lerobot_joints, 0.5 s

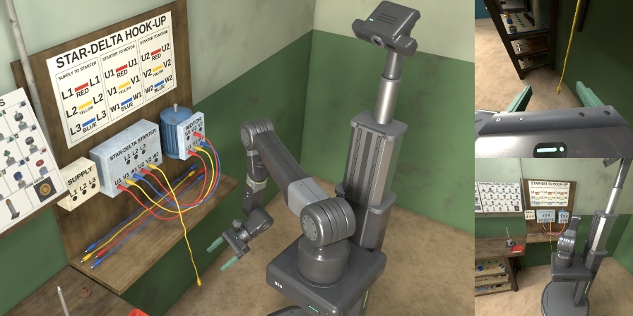R joints 112 90 77 79 63 7, 84 -426 581, 84 -26 -48, -24 -96 10, 90. Torso joints 437. Base. Camera 939 465 1903, -60 -56 -57, -68 73 0
{"j1.pos": 112.1, "j2.pos": 90.4, "j3.pos": 76.7, "j4.pos": 78.7, "j5.pos": 63.3, "j6.pos": 7.4, "grip.pos": 82, "t1.pos": 437.1, "forward.pos": 0.0, "left.pos": 0.0, "turn_left.pos": 0.0}

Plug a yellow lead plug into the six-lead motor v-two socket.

{"j1.pos": 106.6, "j2.pos": 105.3, "j3.pos": 58.8, "j4.pos": 86.7, "j5.pos": 64.7, "j6.pos": 17.1, "grip.pos": 82, "t1.pos": 437.2, "forward.pos": 0.0, "left.pos": -0.1, "turn_left.pos": 0.0}
